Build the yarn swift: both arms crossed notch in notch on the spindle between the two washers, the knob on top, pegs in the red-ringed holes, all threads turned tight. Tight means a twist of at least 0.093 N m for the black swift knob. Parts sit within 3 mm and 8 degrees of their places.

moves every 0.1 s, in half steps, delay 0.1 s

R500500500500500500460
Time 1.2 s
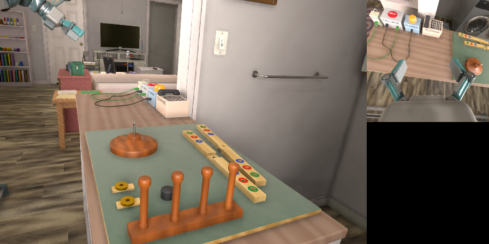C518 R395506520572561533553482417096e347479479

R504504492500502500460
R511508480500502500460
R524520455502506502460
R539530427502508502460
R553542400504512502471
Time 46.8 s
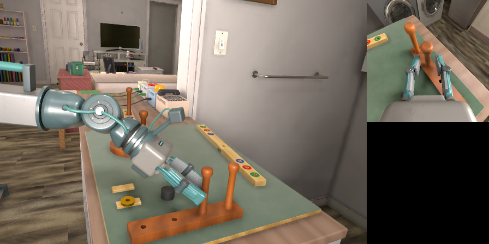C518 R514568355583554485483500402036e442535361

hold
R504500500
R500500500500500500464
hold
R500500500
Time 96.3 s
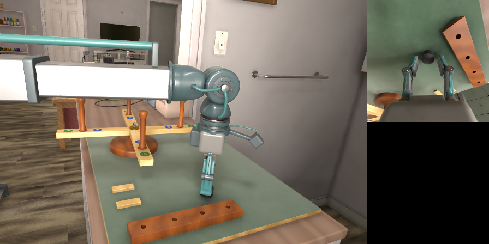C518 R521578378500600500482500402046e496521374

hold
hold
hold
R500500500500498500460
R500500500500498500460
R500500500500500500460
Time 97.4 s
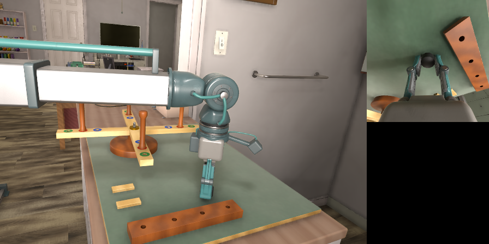C518 R521581378500600500483500401030e496524374

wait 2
R500486500
R496468504
R483440519500496500500
R463420539500492500500
R440418564500486500500
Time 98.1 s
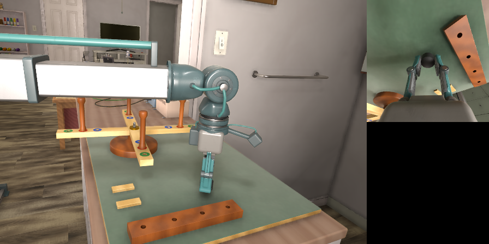C518 R520576379500600500484500401030e496521375

R421428585500482500500
R408444601500480500500
R400456608500478500500
R398462610500478502500
R396464610500476502500
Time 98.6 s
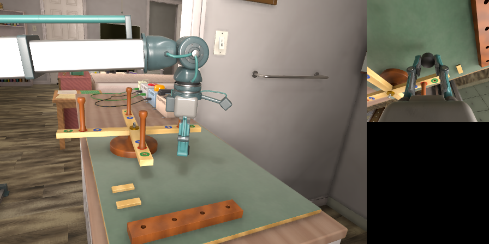C518 R504563397500600500496500400030e481509389

R398466610500476502500
R398466612502476500500
R398466612502478500500
R396468612502478500500
R400476608500478502500
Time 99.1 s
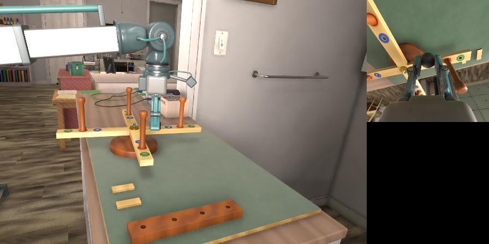C518 R483556418500600500512500401030e462503408

R407484599500478502500
R429500577500484500500
R450512552500488500500
R473516527
hold
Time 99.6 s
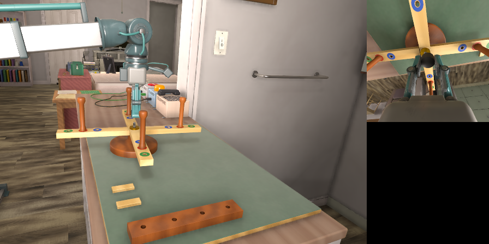C518 R468555435500600499524499403030e447501423

hold
hold
hold
R500510500
R500518500
R500526500
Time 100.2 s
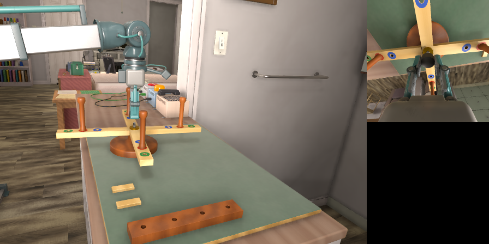C518 R467556436500600500525500403030e445502424

R500528500
R500528500
R500524500
R500516500
hold
